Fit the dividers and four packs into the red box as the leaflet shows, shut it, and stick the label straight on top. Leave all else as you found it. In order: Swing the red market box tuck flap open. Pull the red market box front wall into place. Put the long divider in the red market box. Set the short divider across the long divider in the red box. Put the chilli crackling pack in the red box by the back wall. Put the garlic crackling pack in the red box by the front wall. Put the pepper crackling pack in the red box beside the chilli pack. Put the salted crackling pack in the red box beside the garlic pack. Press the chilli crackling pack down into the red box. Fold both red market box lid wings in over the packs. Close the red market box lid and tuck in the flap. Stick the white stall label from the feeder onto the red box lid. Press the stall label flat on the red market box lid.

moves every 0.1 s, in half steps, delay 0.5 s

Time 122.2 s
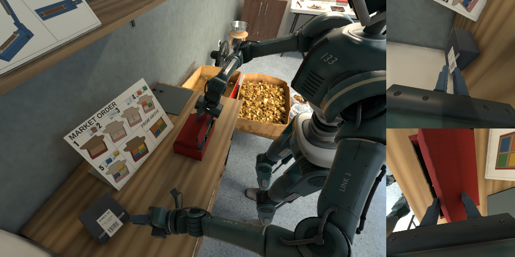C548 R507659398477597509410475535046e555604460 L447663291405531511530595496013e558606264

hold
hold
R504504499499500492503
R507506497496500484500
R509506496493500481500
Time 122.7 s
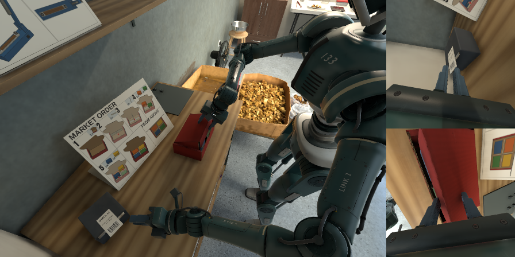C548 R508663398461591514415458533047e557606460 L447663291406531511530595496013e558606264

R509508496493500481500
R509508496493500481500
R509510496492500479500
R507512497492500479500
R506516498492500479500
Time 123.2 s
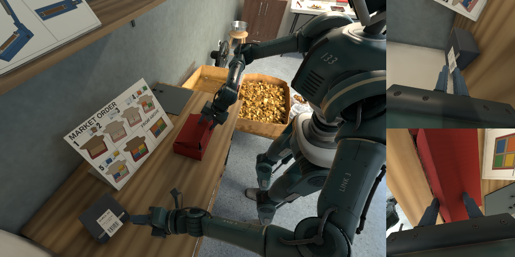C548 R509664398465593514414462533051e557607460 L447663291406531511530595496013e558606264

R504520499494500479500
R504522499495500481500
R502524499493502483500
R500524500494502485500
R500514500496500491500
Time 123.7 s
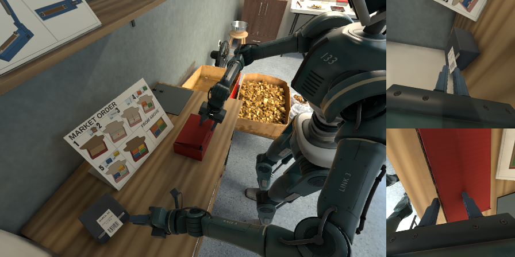C548 R511666397482598507408480535050e557608460 L447663291406531511530595496013e558606264

hold
hold
R501488502500502500464 L487510488500502500510
R498468501500506500500 L476516477500504500500
R492460501500520500500 L472520477500504500500
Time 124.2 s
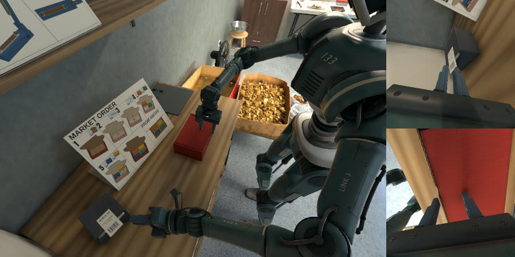C548 R512671396499600500407499536049e557610457 L447663291406531511530595496013e558606264

R487466501499536498500e492484497 L470518484
R481474501500552500500e493488492 L467520491500502500500
R475480501500562500500e492492486 L461516498
R471486503500566500500 L463514504
R468488502500568500500 L466510507502500499500
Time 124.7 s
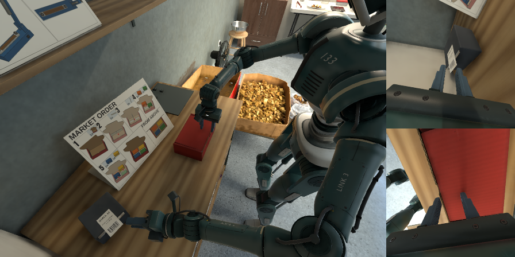C548 R512668396499600500408499538038e557609458 L444665288406531513530595495023e558608266

R468490502500568500500 L480506504
R467490502501570502500 L494502500500500500500
R467488502501568502500
R467488502500568500500
R467488502500566500500
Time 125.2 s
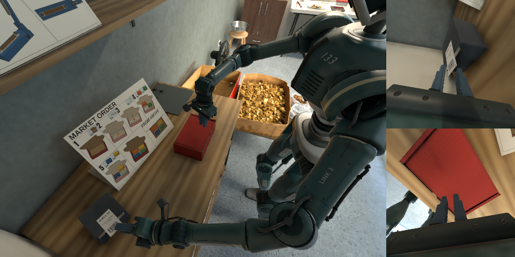C548 R506661397500600500437500578013e555606455 L435669286406531514530595495023e550612276

R470488501501560502500
R477490501501546502500e492486484
R483494500500532500500
R492496501500516500500
hold
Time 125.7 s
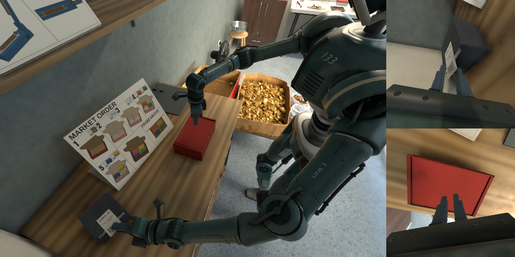C548 R497658397500600500498500600013e553606448 L432670287406531514530595495023e547612279

hold
R500500500500500500500
L500500500500500500496
hold
L500500500500500500496
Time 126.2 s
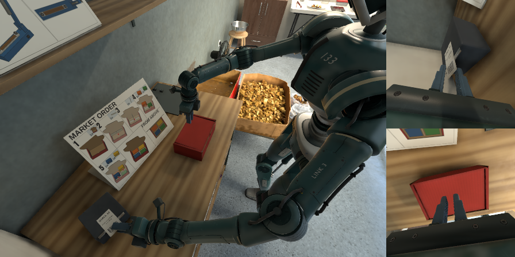C548 R492656398500600500536500593013e551603444 L432670287406531514531595495023e547612279

hold
L498500501500500500496
hold
L500500500500500500497
hold
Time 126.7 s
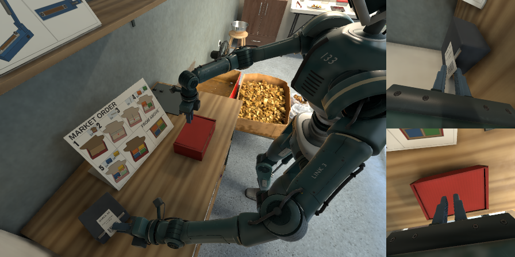C548 R492655398500600500536500593013e551603444 L432670287406531514531595495015e547612279

L500500500500500500497
L500500500
hold
hold
L506486498
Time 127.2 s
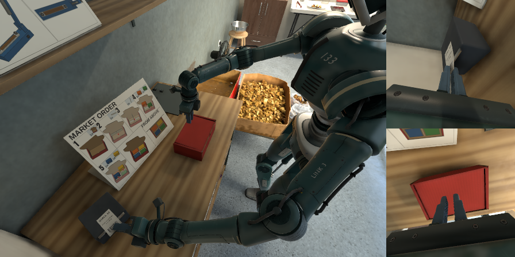C548 R492655398500600500536500593013e551603444 L432670287406531514531595495005e546612279

L512466498
R500500500 L515452494
L516452496500498500500
L514460503
L514470509
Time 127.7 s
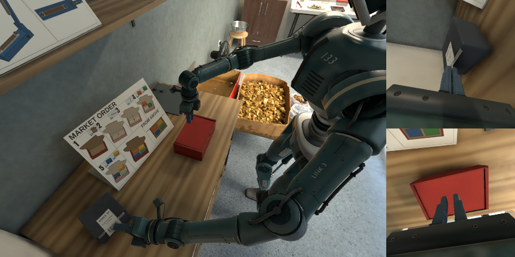C548 R492655398500600500536500593013e551603444 L432670287406530514530595495000e547612279

L517474517500498500500
L532482539500496500500
L545486562500494500500
L557492581499492498500
L566496597499490498500
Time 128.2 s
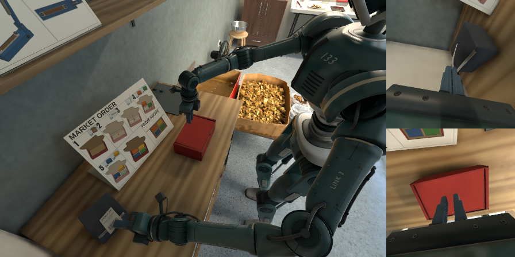C548 R492655398500600500536500593013e551603444 L436659287406531514530595496000e554610270

L569496606499492498500
L567498607500492500500
L565498606500492500500e479524528
L565500608502492499500e473528536
L562498605500492500500e471538546
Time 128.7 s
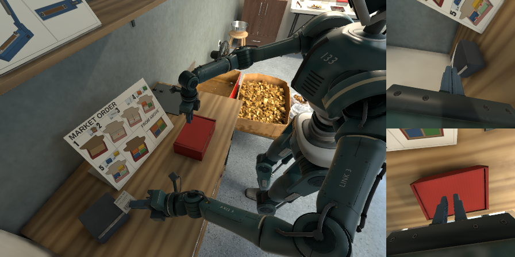C548 R492655398500600500536500593013e551603444 L448654303405531509531595497000e555600264

L564500604500492500500e470546557
L565500606500492500500e472552567
L564502604500492500500e474554577
L566502603500492500500e476554587
L566502603500492500500e482552597
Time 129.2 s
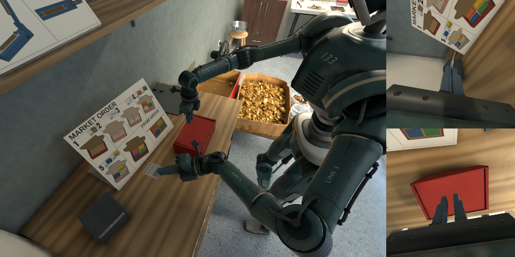C548 R492655398500600500536500593013e551603444 L466654332405531501531595500000e551605270

L565506606500492500500e490552607
L564506604500492500500e498548612
L563510600500490500500e506544614
L559514591500490500500e514536608
L546518570500494500500
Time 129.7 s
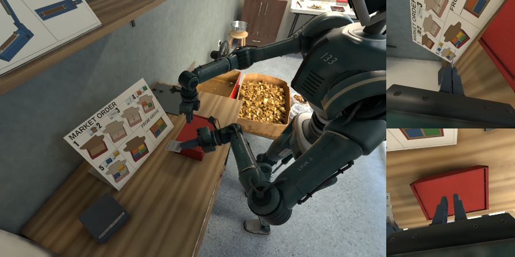C548 R492656398500600500536500593013e551603444 L485654362405531494531595502000e544619289

L528520545500496500500
L512516521
hold
L500502500
hold
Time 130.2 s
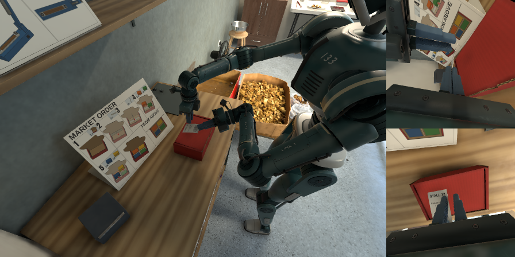C548 R492656398500600500536500593013e551603444 L502657389406531487531595504000e544632320

R500502500
R502512499 L501502502494502502500
R504522499 L503506501489504504500
R504528499500502500500 L503510503485504506500
R503530497 L501512504485504506500
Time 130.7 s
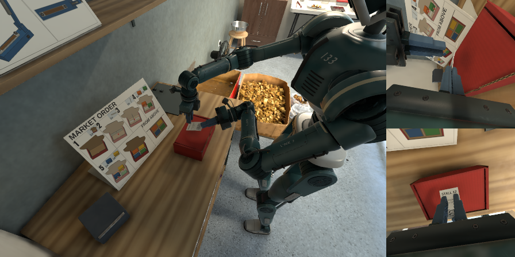C548 R492655398500600500536500593013e551603444 L504659393406531485531595504000e547634327

R501530497 L501518504487506505500
R500530500 L501524502491504504500
R500530500 L502526499494502502500
R500530500 L502524499
R502526499 L500518500
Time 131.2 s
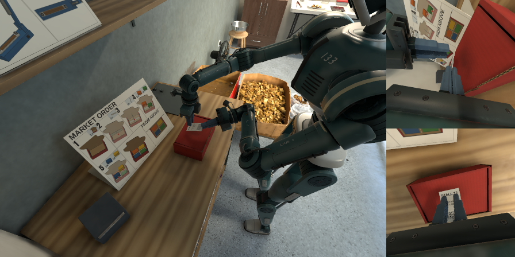C548 R492660397500600500537500593013e552605443 L505661393405527485528596495000e547634328

R500522500
R500512500
hold
hold
L503498501500500500513
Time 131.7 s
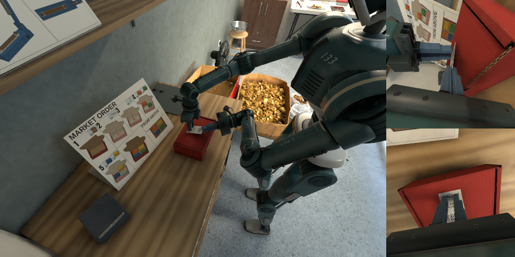C548 R492669397500600500537500593013e553608441 L505667393404523486525596489000e548635329

hold
hold
hold
hold
hold
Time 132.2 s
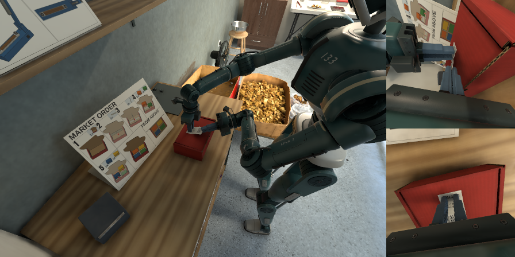C548 R492670397500600500537500593013e554609441 L505668393404523486525596489000e549636329

L506500500
L523496504
L539492506e519514504
L546490508e529524502
L545486500e533526496
L540480487e530522484
L526474466e528520461
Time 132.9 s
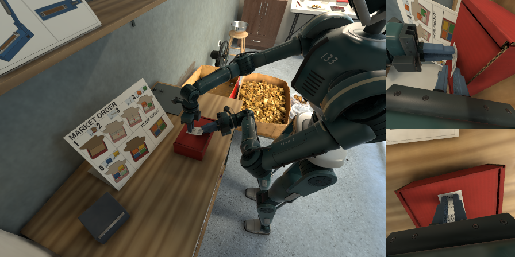C548 R492670397500600500537500593013e554609441 L506667394404523486525596489013e549636329

L510470443e533520436
L496468424e539518418
L492468419e544514414
L493470426e546510424
L494476440e540506442
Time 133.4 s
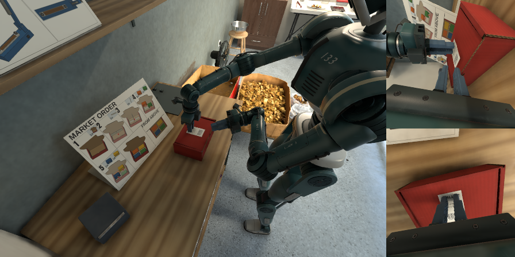C548 R492670397500600500537500593013e554609441 L518663394404523486525596489013e556641328

L496484463e527502464
L498492484e512500487
hold
hold
hold
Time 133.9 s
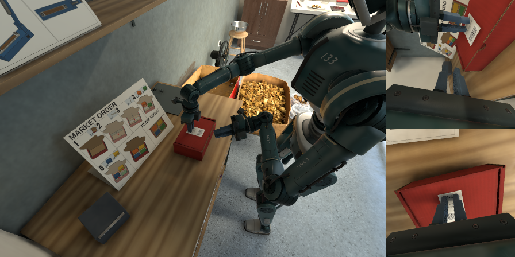C548 R492670397500600500537500593013e554609441 L518655375404524487525596489013e567646308

hold
L498502501
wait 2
R500500500
R502496499
R517494493
R530498488
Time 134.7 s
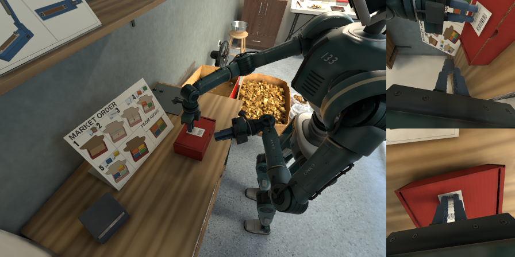C548 R492670397500600500537500593013e554609441 L518653370404523486525596488013e570646303

R523508493 L500500500
R508512499
R500508500
hold
R500502500
R502494499
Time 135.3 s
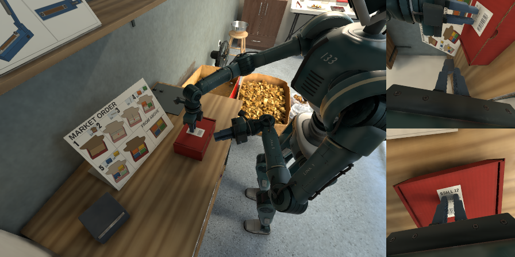C548 R496670396500600500537500593013e554611443 L518653370404523486525596488013e570646303

R517494493
R530496488e505504518
R522508491
R507514497
R502512499
R500508500
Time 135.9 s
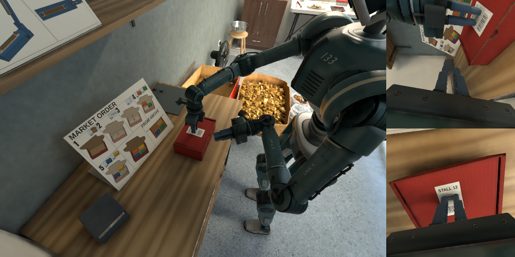C548 R497670395500600500537500593013e555612444 L517653370404523486525596488013e570646303

R500500500
R504494499
R519492493
R530496488
R522508491
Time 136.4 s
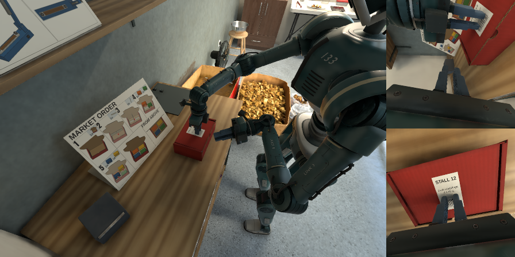C548 R501671394500600500537500593013e556613446 L518653370404523486525596488013e570646303

R507516497
R500512500
hold
hold
R500484500500500500540 L498500501500500500540
